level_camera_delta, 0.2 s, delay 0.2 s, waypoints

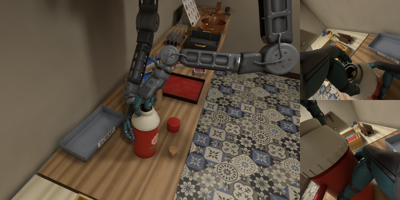R -19 693 635, 63 47 -62, -70 -1 -72, 96, tips 15 -13 122, 21 103 125, 4 101 126, -12 97 123. L -2 546 628, 0 100 -1, 72 1 70, 70, tips 15 -4 125, 24 -89 126, 6 -89 126, -10 -40 66. Base. Camera 802, 2 63 78, 100 -3 0

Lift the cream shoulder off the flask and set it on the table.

R500500499500500501490t499546501i500469504m500477500r501494501 L501500500501599500499t500500500i500500499m500500500r500500501 B500500500
